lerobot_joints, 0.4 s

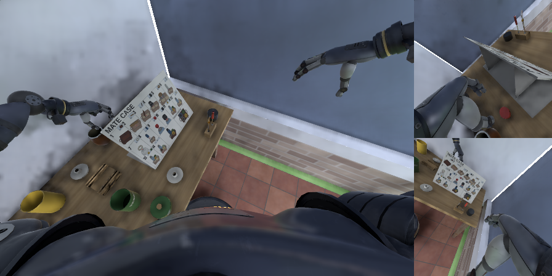R joints 105 87 -90 105 114 -72 -32, 455 -389 403, 0 0 -100, 65 76 0, 96, tips 15 -20 119, 22 113 120, 4 114 121, -12 115 117, -28 109 99. L joints 39 72 -45 86 99 -54 -40, 531 429 200, -1 0 -100, -76 64 0, 56, tips 15 -11 125, 24 -82 126, 7 -82 126, -10 -40 66, -22 -39 59. Torso joints 747. Base. Head -5 60. Camera 117 -6 705, 50 -4 -87, -9 -100 0
{"right_j1.pos": 105.0, "right_j2.pos": 86.9, "right_j3.pos": -90.1, "right_j4.pos": 104.5, "right_j5.pos": 113.9, "right_j6.pos": -72.4, "right_j7.pos": -32.2, "right_grip.pos": 100, "right_thumb_x.pos": 15.1, "right_thumb_y.pos": -19.9, "right_thumb_z.pos": 118.9, "right_index_x.pos": 21.7, "right_index_y.pos": 113.2, "right_index_z.pos": 119.7, "right_middle_x.pos": 4.3, "right_middle_y.pos": 114.2, "right_middle_z.pos": 120.8, "right_ring_x.pos": -12.4, "right_ring_y.pos": 114.8, "right_ring_z.pos": 117.1, "right_little_x.pos": -27.7, "right_little_y.pos": 108.7, "right_little_z.pos": 99.2, "left_j1.pos": 38.8, "left_j2.pos": 71.9, "left_j3.pos": -44.7, "left_j4.pos": 85.7, "left_j5.pos": 99.4, "left_j6.pos": -54.5, "left_j7.pos": -40.0, "left_grip.pos": 58, "left_thumb_x.pos": 15.1, "left_thumb_y.pos": -11.3, "left_thumb_z.pos": 124.7, "left_index_x.pos": 23.9, "left_index_y.pos": -82.3, "left_index_z.pos": 125.8, "left_middle_x.pos": 6.7, "left_middle_y.pos": -82.1, "left_middle_z.pos": 125.8, "left_ring_x.pos": -9.8, "left_ring_y.pos": -40.3, "left_ring_z.pos": 65.6, "left_little_x.pos": -21.5, "left_little_y.pos": -38.8, "left_little_z.pos": 59.5, "t1.pos": 747.1, "forward.pos": 0.0, "left.pos": 0.0, "turn_left.pos": 0.0, "pan.pos": -4.9, "tilt.pos": 60.0}

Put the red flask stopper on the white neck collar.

{"right_j1.pos": 104.9, "right_j2.pos": 86.9, "right_j3.pos": -90.1, "right_j4.pos": 104.5, "right_j5.pos": 113.9, "right_j6.pos": -72.3, "right_j7.pos": -32.3, "right_grip.pos": 100, "right_thumb_x.pos": 14.6, "right_thumb_y.pos": -20.2, "right_thumb_z.pos": 118.4, "right_index_x.pos": 22.0, "right_index_y.pos": 113.2, "right_index_z.pos": 119.7, "right_middle_x.pos": 4.7, "right_middle_y.pos": 114.4, "right_middle_z.pos": 120.7, "right_ring_x.pos": -12.5, "right_ring_y.pos": 114.3, "right_ring_z.pos": 117.2, "right_little_x.pos": -28.6, "right_little_y.pos": 111.6, "right_little_z.pos": 96.6, "left_j1.pos": 34.0, "left_j2.pos": 63.3, "left_j3.pos": -48.1, "left_j4.pos": 73.5, "left_j5.pos": 100.4, "left_j6.pos": -46.5, "left_j7.pos": -50.4, "left_grip.pos": 58, "left_thumb_x.pos": 15.1, "left_thumb_y.pos": -11.1, "left_thumb_z.pos": 124.7, "left_index_x.pos": 23.8, "left_index_y.pos": -82.5, "left_index_z.pos": 125.8, "left_middle_x.pos": 6.7, "left_middle_y.pos": -82.2, "left_middle_z.pos": 125.8, "left_ring_x.pos": -9.9, "left_ring_y.pos": -40.3, "left_ring_z.pos": 65.6, "left_little_x.pos": -21.5, "left_little_y.pos": -38.9, "left_little_z.pos": 59.6, "t1.pos": 747.7, "forward.pos": 0.0, "left.pos": 0.0, "turn_left.pos": 0.0, "pan.pos": -4.9, "tilt.pos": 60.0}
